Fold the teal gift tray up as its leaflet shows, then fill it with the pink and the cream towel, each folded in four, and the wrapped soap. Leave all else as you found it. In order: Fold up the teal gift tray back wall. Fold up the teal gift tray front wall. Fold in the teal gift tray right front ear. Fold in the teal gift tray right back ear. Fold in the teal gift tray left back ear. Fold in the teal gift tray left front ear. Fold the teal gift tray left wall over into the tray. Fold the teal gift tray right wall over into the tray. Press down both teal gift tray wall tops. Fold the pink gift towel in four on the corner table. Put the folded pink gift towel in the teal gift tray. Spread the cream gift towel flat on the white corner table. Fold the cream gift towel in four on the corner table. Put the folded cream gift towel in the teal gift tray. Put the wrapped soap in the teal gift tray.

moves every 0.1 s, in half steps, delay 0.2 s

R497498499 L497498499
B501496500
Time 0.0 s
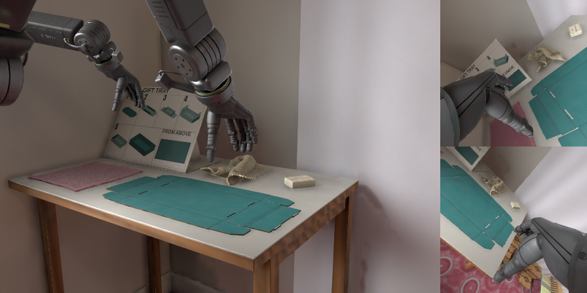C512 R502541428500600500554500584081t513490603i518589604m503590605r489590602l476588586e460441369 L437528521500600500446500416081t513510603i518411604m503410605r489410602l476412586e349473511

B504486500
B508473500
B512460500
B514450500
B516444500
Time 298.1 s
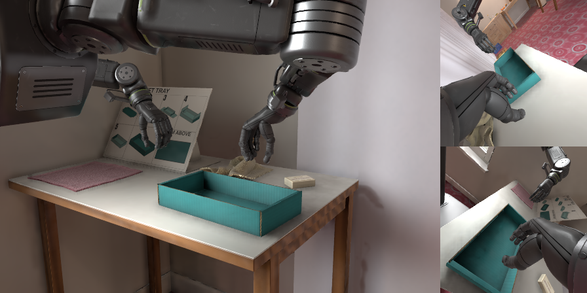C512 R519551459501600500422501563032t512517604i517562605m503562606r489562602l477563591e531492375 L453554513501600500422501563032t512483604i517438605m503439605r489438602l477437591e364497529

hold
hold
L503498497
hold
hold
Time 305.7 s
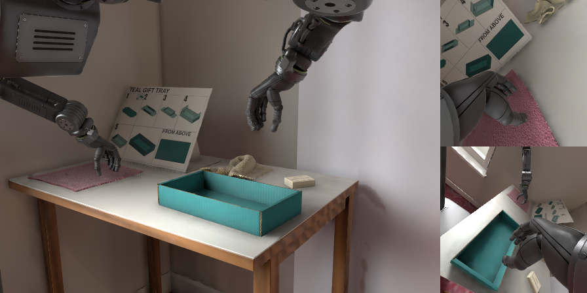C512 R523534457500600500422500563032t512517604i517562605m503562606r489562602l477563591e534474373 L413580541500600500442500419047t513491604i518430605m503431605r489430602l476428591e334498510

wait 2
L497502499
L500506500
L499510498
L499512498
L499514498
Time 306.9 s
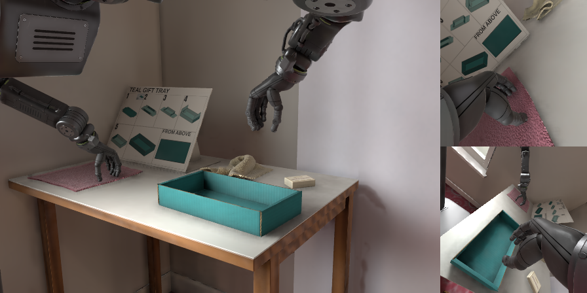C512 R523534457500600500422500563032t512517604i517562605m503562606r489562602l477563591e534474373 L413584541500600500442500419047t513491604i518430605m503431605r489430602l476428591e336500510

hold
Lt500495500i500502500m500501500r500505500l500505500
L497504499t501485499i500508500m500504500r500506500l500506500
Lt502475496i500513499m500506500
Lt502477494i500513498m500507499r500504500l500504500
Lt501487496i500510498m500508499r500507500l501507500
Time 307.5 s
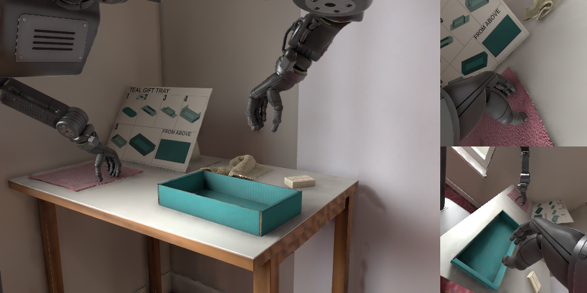C512 R523534457500600500422500563032t512517604i517562605m503562606r489562602l477563591e534474373 L413584541500600500442500419042t513487604i518432605m503432605r489434602l476432592e336500510

Lt499499500i500505499m500506500r500508500l501508500
Lt499504502i500502500l500506500
Lt499507503i500499501m500500501r500501500l500501500
Lt499512503i500495501m500496501r500496500l500495500
Lt499515502i500492501m500495501r500493500l500493500
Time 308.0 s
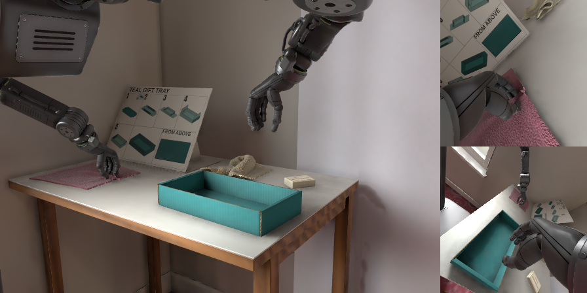C512 R523534457500600500422500563032t512517604i517562605m503562606r489562602l477563591e534474373 L413584542500600500442500419012t514468601i518445604m503442604r489443602l477442592e336501510

Lt499513502i500492501m500495501l500494500
Lt500511501i500493501m500495501
Lt500508501i500495501
Lt500507501i500496501m500496501
Lt500501501i500500501m500500501r500502500l500502500
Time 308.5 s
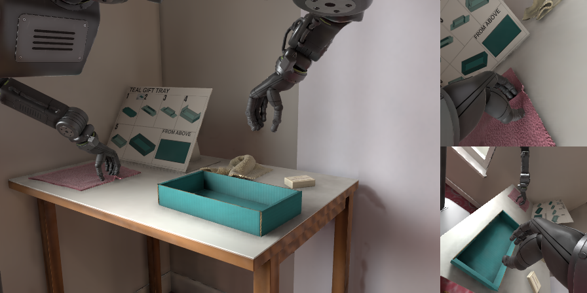C512 R523534457500600500422500563032t512517604i517562605m503562606r489562602l477563591e534474373 L413584541500600500442500419033t512483604i518437605m503438605r489436602l477435592e336501510

Lt501489499i500505500m500502500r500505500l500506500
Lt502477495i500511498m500505499
Lt503469490i500516496m500509498r500504500l500504500
Lt502480493r500504500l500504500
Lt500496499i500505499r500505500l500505500
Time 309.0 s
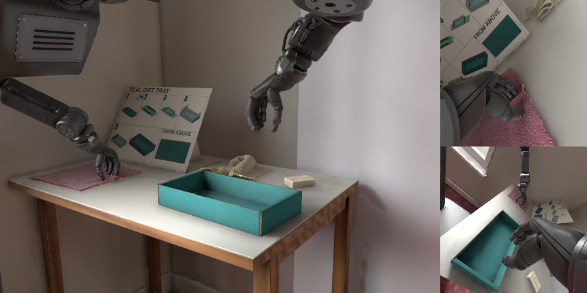C512 R523534457500600500422500563032t512517604i517562605m503562606r489562602l477563591e534474373 L413584542500600500442500419025t513477604i518440605m503438605r489440602l477439592e336500510

Lt500501501i500503500m500502500r500504500
Lt499504502i500502500m500500501r500502500l500501500
L499502498t499513504i500498501m500499502r500498500l500498500
Lt499513504
Lt499508502i500499501m500500501r500501500l501500500
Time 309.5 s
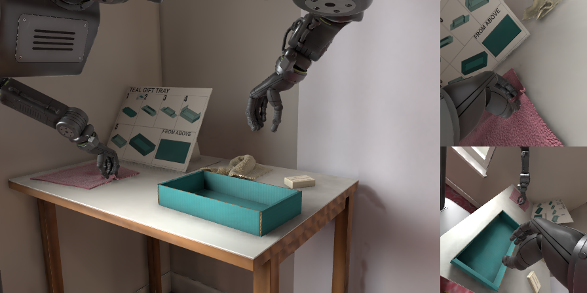C512 R523534457500600500422500563032t512517604i517562605m503562606r489562602l477563591e534474373 L413584542500600500442500419007t514465601i518446604m503445604r489446602l477445592e336501510

Lt500497500i500501500r500505500l500504500
Lt501484495i500507498m500503499
Lt503475490i499512496m501506498l500503500
Lt503475488i499513495m501507497r500502500l500502500
Lt504475486i499515494m500508498l500502500
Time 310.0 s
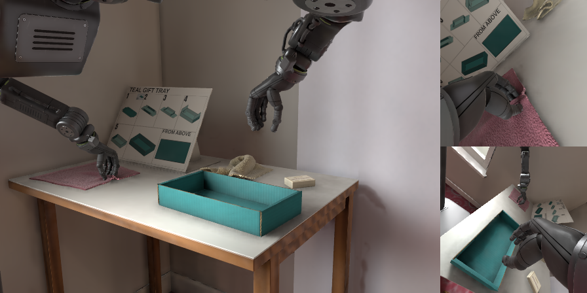C512 R523534457500600500422500563032t512517604i517562605m503562606r489562602l477563591e534474373 L413584542500600500442500419014t513473604i518446605m503445605r489447603l477445592e336501510

Lt505471482i500519492m500509497r500502500l500502500
Lt506467477i500522490m500510496
Lt505467476i497522490m501510496r500502500l500502500
Lt505467475i494522490m501511495r500502500l500502500
Lt507467475i497524489r500502500l500502500
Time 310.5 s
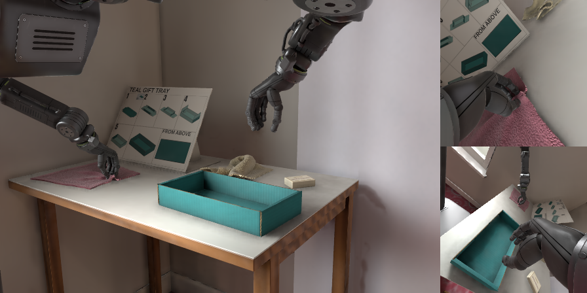C512 R523534457500600500422500563032t512517604i517562605m503562606r489562602l477563591e534474373 L413584542500600500442500419001t514463601i522450604m503450604r489451602l477449592e336501510

Lm500512496l500502500
Lr500502500
Lt507466474i497525488m501512495
Lm502512495r500502499l501501500
Lt508465474
Ll500501500
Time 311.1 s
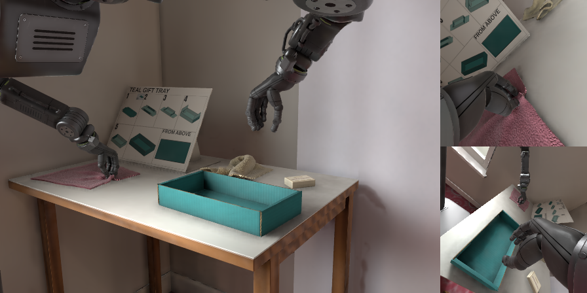C512 R523534457500600500422500563032t512517604i517562605m503562606r489562602l477563591e534474373 L413584541500600500442500419000t512462602i519449605m503451604r489454603l476452592e336501510

Lm501512494r500501500l500501500
Li497526487m501513494
Ll500501500
Lt508464473
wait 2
L499500498r500501500
L500496496
L506492493
L512488488
L523488483
L531490477
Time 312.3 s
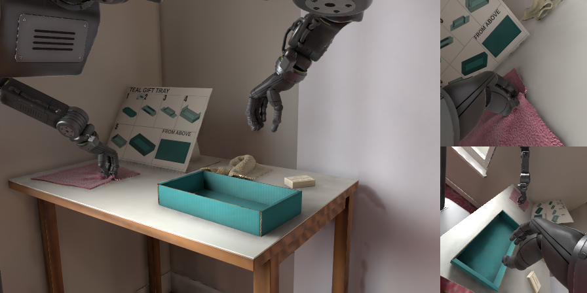C512 R523534457500600500422500563032t512517604i517562605m503562606r489562602l477563591e534474373 L413584541500600500442500419000t512462602i519449605m502451604r489456602l477454592e336501510

L541494473
L547496468
L551498467e538520507
L554498463
L555498462
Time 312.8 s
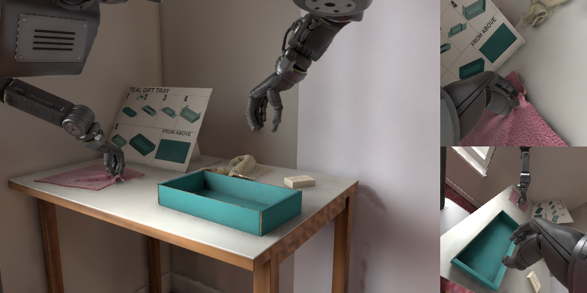C512 R523534457500600500422500563032t512517604i517562605m503562606r489562602l477563591e534474373 L420582537500600500442500419000t512462602i519449605m502451604r489456602l477454592e339503510

L555498462
L557498461
L557498461
L557498461
L555498462
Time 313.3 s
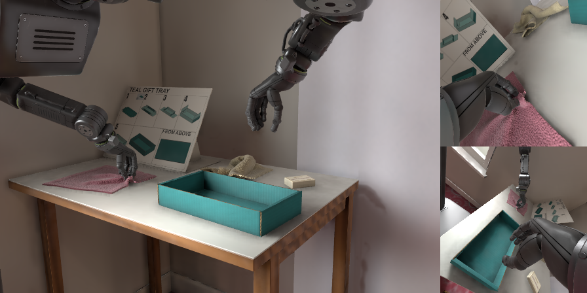C512 R523534457500600500422500563032t512517604i517562605m503562606r489562602l477563591e534474373 L431582530500600500442500419000t512462602i519449605m502451604r489456602l477454592e347508511

L555500462e552522499
L554500463
L554500463
L556498464
L554500465
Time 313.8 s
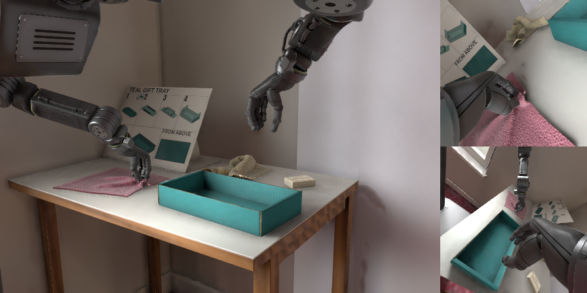C512 R523534457500600500422500563032t512517604i517562605m503562606r489562602l477563591e534474373 L442582523500600500442500419000t512462602i519449605m502451604r489456602l477454592e357513510

L554500465
L552500464
L547502468
L540502471e544512491
L531504477e539508494
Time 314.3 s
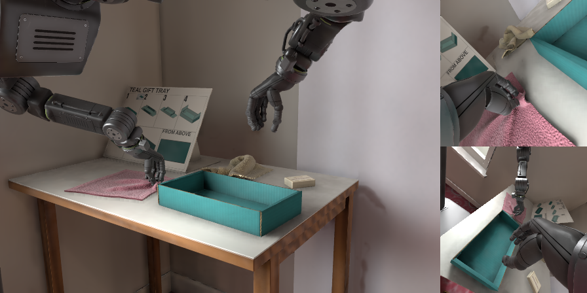C512 R523534457500600500422500563032t512517604i517562605m503562606r489562602l477563591e534474373 L453582516500600500442500419000t512462602i519449605m502451604r489456602l477454592e367517508

L521504484
L513504490
L506502493500500500500
hold
L499500498
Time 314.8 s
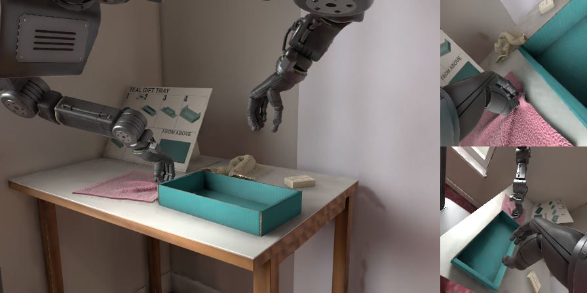C512 R523534457500600500422500563032t512517604i517562605m503562606r489562602l477563591e534474373 L460583511500600500442500419000t512462602i519449605m502451604r489456602l477454592e374519507

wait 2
L498502501
hold
L497504499
L497504499t507464474i497526487m502513494
Lt505472483i497521491m502510496r500499500l500499500
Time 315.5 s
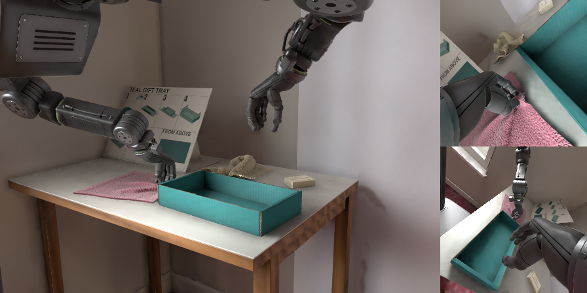C512 R523534457500600500422500563032t512517604i517562605m503562606r489562602l477563591e534474373 L461583511500600500442500419000t512462602i519449605m502451604r489456602l477454592e374520506

Lt502492496i498509497m501504499r500495500l500495500
Lt500509502i498499500m501498501r500492500l501494500
Lt500512502i498498500m500497500r500493500l500493500
Lt500512502m500497500l500495500
Lt500509501i499498500m500497500
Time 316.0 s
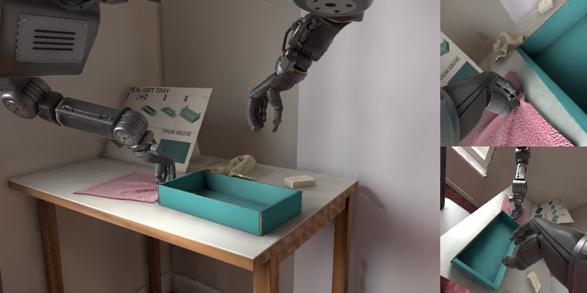C512 R523534457500600500422500563032t512517604i517562605m503562606r489562602l477563591e534474373 L461584511500600500442500419001t513464603i519449606m503450605r489453602l477451592e374520506

Lm500497501
Lt500506500i499495500m500495501r500497500l500497500
Lt500507500i500494500m500494501r500496500l500497500
Li500494500m501494500l500497500
Li500495500
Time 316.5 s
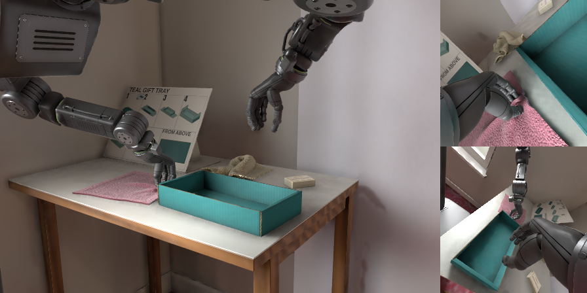C512 R523534457500600500422500563032t512517604i517562605m503562606r489562602l477563591e534474373 L461584511500600500442500419017t513477604i517447605m503447605r489447602l477445592e374520506

Lt500505500i500493500m500493500r500496500l500496500
Lm500493501
Lt500507500i500492500m500491501r500494500l500494500
Li501493500m500493501
Lt501507500i501492500m500492500r500495500l500494500
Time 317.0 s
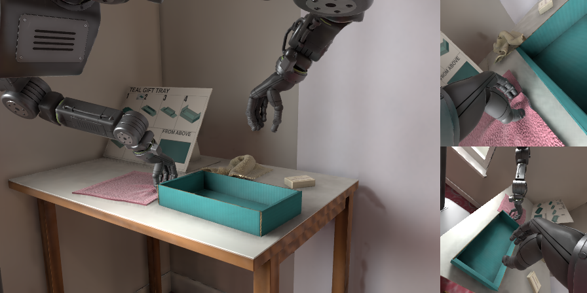C512 R523534457500600500422500563032t512517604i517562605m503562606r489562602l477563591e534474373 L461584511500600500442500419032t512483604i517439605m504439605r489441602l477440592e374520506

Lt501507500i500494500m500492500r500496500
Lt500508500i500493500m500492500r500494500l500495500
Lt500507500i500494500m500493500l500496500
Lt500506500l500497500
Li500498500
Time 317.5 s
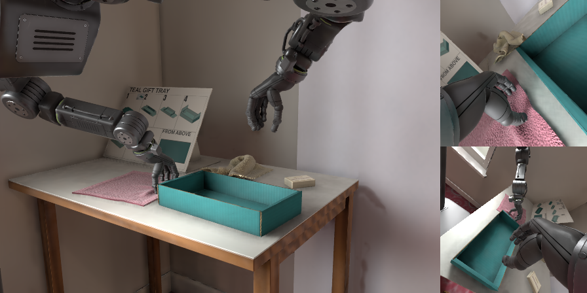C512 R523534457500600500422500563032t512517604i517562605m503562606r489562602l477563591e534474373 L461584511500600500442500419048t513491604i518430605m504430605r489434602l477432592e374520506

Lt500493500i500504501m500500501r500502500l500503500
Lt501480498i499510500m500505500
Lt502469494i499517499m500509500
Lt502472493i499516498m500510499r500503500l500502500
Lt501487496m500509499r500507500l500506500
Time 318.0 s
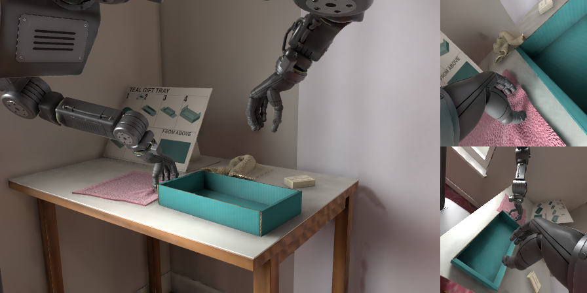C512 R523534457500600500422500563032t512517604i517562605m503562606r489562602l477563591e534474373 L461584511500600500442500419038t513482604i517433605m504429605r489432602l476432592e374520506

Lt499501501m500507499r500509500l500509500
Lt499506503i501502500m500504500r500508500l501508500
Lt499507504i501500501m500502501r500506500
Lt499506503l500503500
L497494499t499505502i500499501m500501501r500503500l500503500
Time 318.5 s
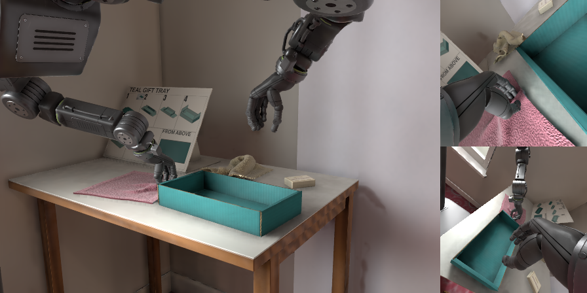C512 R523534457500600500422500563032t512517604i517562605m503562606r489562602l477563591e534474373 L461584511500600500442500419012t514467601i517445604m503440604r489442602l477441592e374520506

L498488501r500503500l500503500
L497472503m500502500
L494460507t500502500l500502500
L487454515
L479458522t500507501i500497500m500499500r500494500l500494500
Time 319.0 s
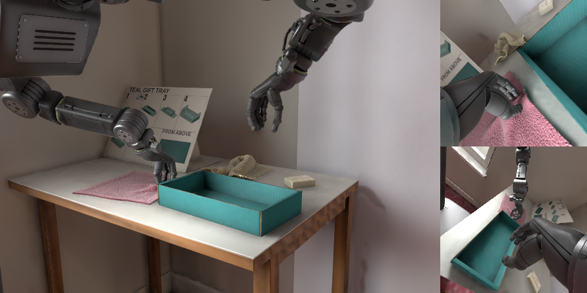C512 R523534457500600500422500563032t512517604i517562605m503562606r489562602l477563591e534474373 L461582511500600500442500419018t513473604i518444605m503441605r489447602l477445592e374519507

L470466535t500512501i500492500m500494500r501490500l500488500
L460472548t500505500i500497500m500499500r500495500l500494500
L451476561t500507500i500494500m500495500r500493500l500493500e452464526
L446480570t500502500i500499500m500499500r500497500l500498500e448462525
L441484574t500507500i500493500m500493500r500492500l500493500e446460522
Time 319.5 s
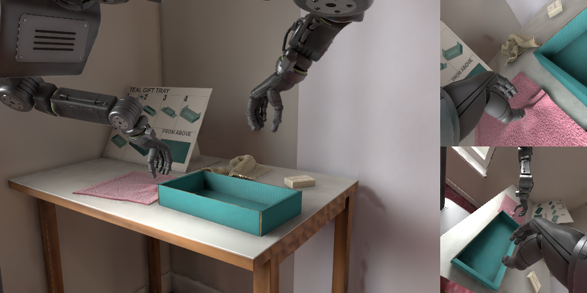C512 R523534457500600500422500563032t512517604i517562605m503562606r489562602l477563591e534474373 L456574517500600500442500419031t513482604i518439605m503439605r489440602l477437592e369515510

L442488576t500506500e448464516
L443492573500502500500e451466513
L446498570t500502500e457470511
L447502567500506500500
L449504567500506500500
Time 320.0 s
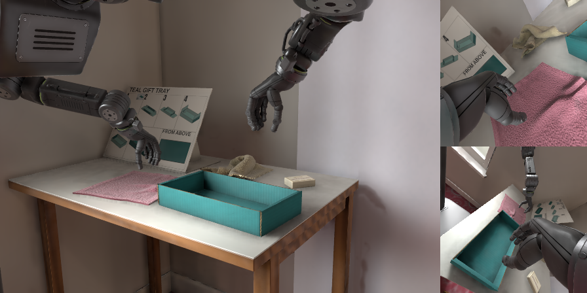C512 R523534457500600500422500563032t512517604i517562605m503562606r489562602l477563591e534474373 L445572532500600500441500419045t512490604i518432605m503432605r489431602l477430592e358508514

L450508566502508499500
L451510563502508499500
L453512558502508499500
L459512551500506500500
L469512540500506500500
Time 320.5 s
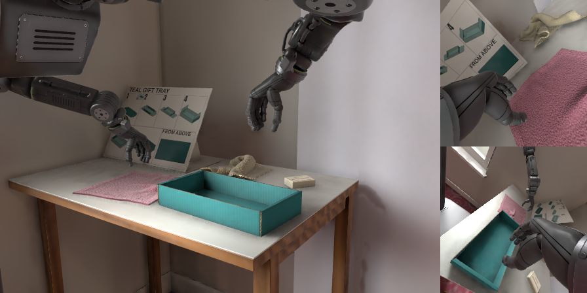C512 R523534457500600500422500563032t512517604i517562605m503562606r489562602l477563591e534474373 L436573544500600500438500422046t512490604i518432605m503432605r489431602l477430592e351503515

L479508527
L488504516
hold
L496500502
hold
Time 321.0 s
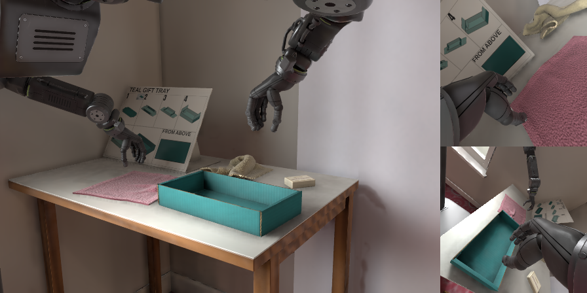C512 R523534457500600500422500563032t512517604i517562605m503562606r489562602l477563591e534474373 L430575552500600500435500424046t512490604i518432605m503432605r489431602l477430592e348501516

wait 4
L501500497
hold
hold
hold
L497498499
R492498508503500503500
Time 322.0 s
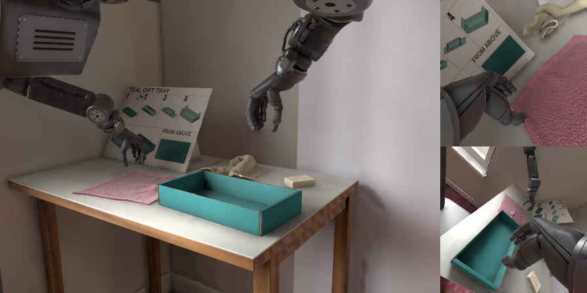C512 R523534457500600500422500563032t512517604i517562605m503562606r489562602l477563591e534474373 L431576552500600500435500424046t512490604i518432605m503432605r489431602l477430592e348501516

R481500530509502509500
R460500568520506520500e508516538
R436500612532514532500e511526565
R417496653541522543500e510538587
R404492687545534552500e506548613
R399494711543548558500e497556632
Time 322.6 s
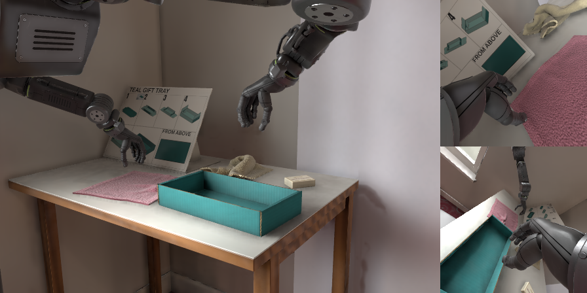C512 R516534469489599511426485565032t512517604i517562605m503562606r489562602l477563591e535476378 L430576552500600500435500424046t512490604i518432605m503432605r489431602l477430592e348501516

R400506724535564559500e484560651
R406528723521578552500e469560662
R412558707502586543500
R417590679482590528500e433552670
R417618639464588514500e417546664
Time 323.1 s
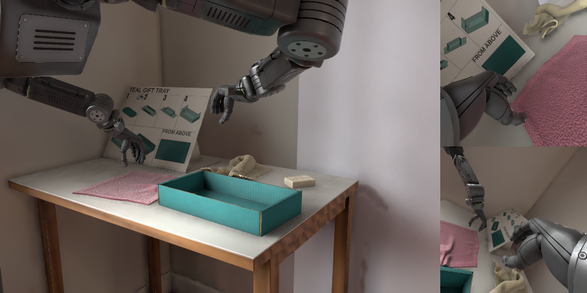C512 R496535512464583542466446577032t512517604i517562605m503562606r489562602l477563591e534486404 L430576552500600500435500424046t512490604i518432605m503432605r489431602l477430592e348501516

R414636593447582499500e406538653
R413642545437572486500e399530637
R414630508431558478500e398522620
R421608480434546475500e402512600
R432584465441534476500e415506579
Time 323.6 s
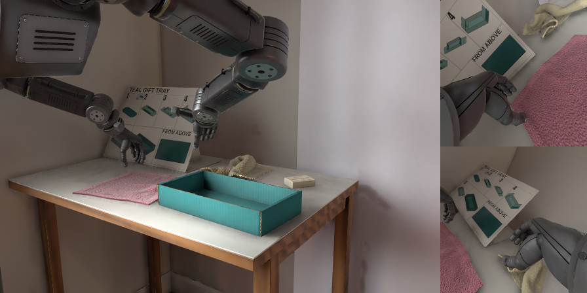C512 R482556535479590537515465593032t512517604i517562605m503562606r489562602l477563591e519495435 L430576552500600500435500424046t512490604i518432605m503432605r489431602l477430592e348501516

R447558460454522479500
R464536468467514484500
hold
hold
R498500495
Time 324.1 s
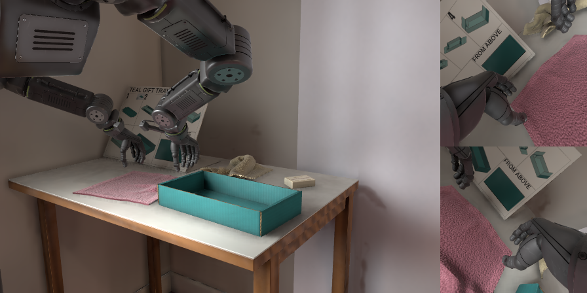C512 R470574529499600502534498594032t513517604i517562605m503562606r489562602l477563591e504497450 L430576552500600500435500424046t512490604i518432605m503432605r489431602l477430592e348501516

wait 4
R501498497
R503498497
hold
hold
hold
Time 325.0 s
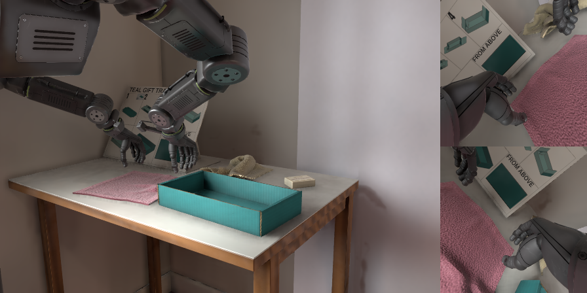C512 R469574529500600500535500594032t513517604i517562605m503562606r489562602l477563591e502497451 L430576552500600500435500424046t512490604i518432605m503432605r489431602l477430592e348501516

Rt500497500i500503500m500503499r500503500l500503500 L499502498
R500500496t500493500i500507500m500507499r500507500l500506500 L499506498
R500504496m500506500 L497512499
R500508496 L497516499
R500512496l500502500 L496518500
R498516496 L496520500
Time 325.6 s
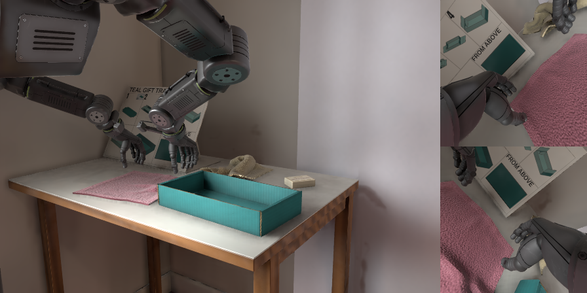C512 R469575528500600500535500594043t512512604i517567605m503568605r489568602l477568591e502497451 L430577553500600500435500424046t512490604i518432605m503432605r489431602l477430592e348501515

R498522496 L497522499
R500526496 L499522498
R500530496 L501522497
R500532496 L501520497
R501532497 L501518497e512504501
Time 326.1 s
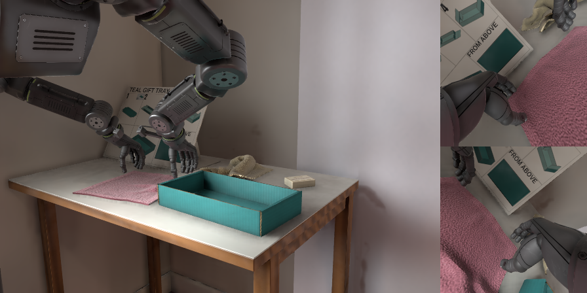C512 R469578528500600500535500594046t512510604i517568605m503568605r489569602l477570591e501500451 L429581553500600500435500424046t512490604i518432605m503432605r489431602l477430592e349503515

R501526497t500501500r500498500l500498500 L499514498t500498500i500502500m500502500r500502500l500501500
R499518498t500507500i500497500m500498500 L498508496t501493500i500504500r500506500l500506500
Rt500503500i500498500l500497500 L498506495t501482498i500509500m500504500
Rt501509500i500495500m500497500r500495500l500495500 Lt503467491i500517497m500508498
Rt502525494i500486498m501492498r500494500 L496506495t505458480i499524493m500514497r500504500l500503500
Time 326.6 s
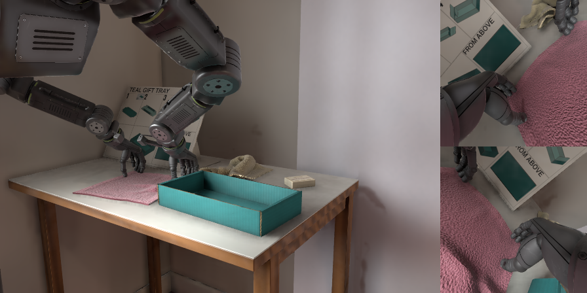C512 R469584528500600500535500594044t512512604i517568605m503568605r489568602l477569591e498503451 L430584553500600500435500424044t512489604i518433605m503432605r489433602l477432592e351504515

Rt504540484i500477495m501487497l500496500 L496504495t503472487i499519495m500512498r500507500l500506500
R503504497t505540478i499475492m501485496r500495500l500495500 L495502493t501489495i500512497r500507500l500507500
R503502497t503520489i499483495m500489498r500493500l500492500 L494502492t501497500i500508499m500503501r500503500l500503500
Rt502511495i500486496m500493499r500494500 L494502492t499510504i500501500m500500501r500499500l500499500
Rt501504499i500490498m500496500r500497500l500497500 L494504492t498520507i500496501m500497502r500497500l501497500
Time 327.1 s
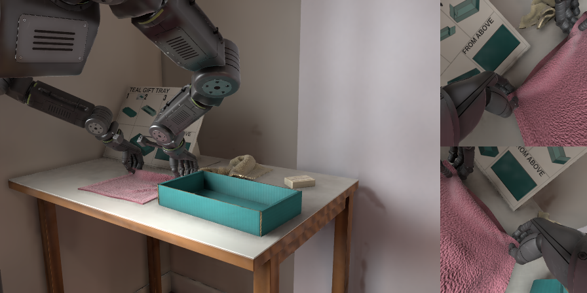C512 R469584528500600501535500594003t514541597i518554603m504558603r489561602l477563591e498503451 L429584552500600500435500424002t514459597i517446603m503444603r489442602l476439592e350504514

Rt500491504i500498500m500499501r500501500l500501500 L495504493t498519506i500498501m500499501r500499500l501500500
Rt499482506i500503501m500502501l500503500 L495504493t499513503i500498501m500499501
Rt499482506i500502501m500500501r500500501l499500500 L495504493t500505501i500500501m500501501r500503500l500502499
Rt499486504m500500501r500499500 L495506493t501496500i500501500r500506500l500505499
Rt499495502i500501501r500498500l500498500 L494506492t502483496i500507498m500504499
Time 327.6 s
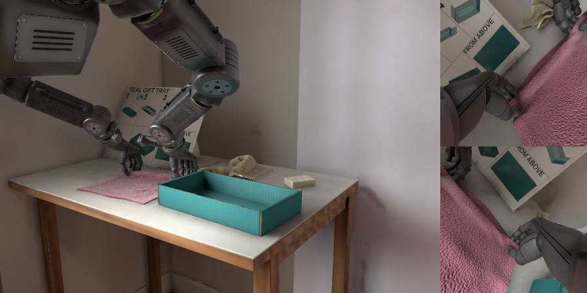C512 R469584528500600501535499594008t514533601i517553604m504555604r489557602l477558591e498503451 L428584551500600501435501424021t512476604i518443605m503442605r489442602l477441592e349504514

R504504498t500505499i500499500r500495500l500495500 L494506492t504469487i499516495m500508497l500503500
Rt502523492i500490497m500495499 Lt506461475i499523490m501512495r500502500l500502500
Rt505537480i499482492m500491496 L495504493i499521491m501511496r500502500l500502500
Rt506536475i499479490m500489495r500498500l500498500 L493502494t505471479r500502500l500502500
R503502497t505531478m500490496r500498500 L492502492i500522490m500511496l500502500
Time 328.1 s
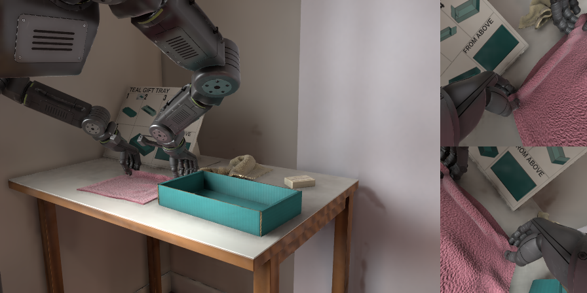C512 R469584528500600501535500594009t513531602i518551604m504554604r489552602l477554591e498503451 L428584550500600501435501424001t514461600i517448604m503447604r489448602l477446591e349505514

Ri500479491r500498500l500498500 Lt505470478i499523490m500512496r500502500l500503500
Rm501489496r500498500 L493504494i499524490
Rt505530478i499477490r500498500l500498500 L493504494i500524489r500502500
Rt506531477i500476489m501488495r500498500l500498500 L493504494t505469477i498525489m500513495r500502500l500502500
Ri499476489r500498500l500498500 L493504494
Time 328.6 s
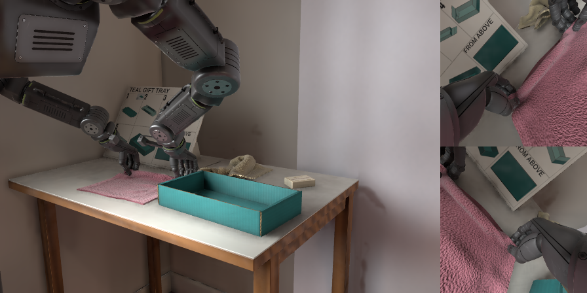C512 R469584528500600501535500594000t514539600i517551604m503552604r489549602l477551591e498503451 L427584550500600501435501424001t514460600i518447605m504447604r489451602l477450591e348504514

Rm500487495r500498500l500498500 Lt505469476
Rt505532476 Lt505469476i498526488m502512495r500501500
Ri499475488l500499500 Ll500501500
Rt506533476m500487494r500499500l500499500
hold
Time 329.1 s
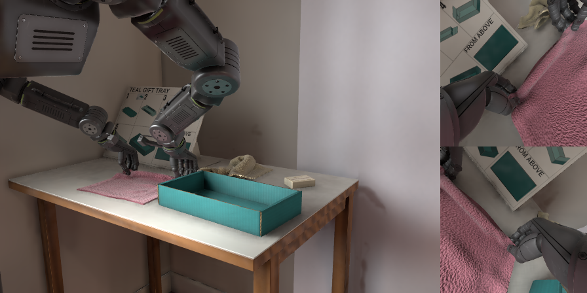C512 R469584528500600501535499594000t514538601i517550605m504551605r489546602l477548591e498503451 L427584549500600501435501424000t515460600i519447605m503450604r490453602l477452591e347504513

R504504498t506533475r500499500
Rt506533475m502487494r500499500l500499500
Ri499474487
Li498527487
hold
R501504497e497508497
